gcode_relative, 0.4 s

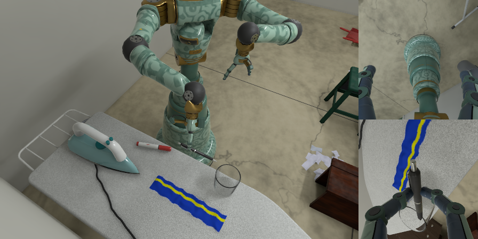R 577 -175 1029, 45 -17 -88, -82 30 -48, 6, tips 0 -10 96, 0 7 97. L 356 73 1080, 0 0 -100, 0 -100 0, 83, tips 0 50 96, 0 -49 97. Camera 950 -310 1653, -61 16 -78, 25 97 1

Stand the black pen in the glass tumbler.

T1 G91 G1 X11.0 Y9.1 Z26.5 A-10.4 B-0.8 C12.1 S0.0
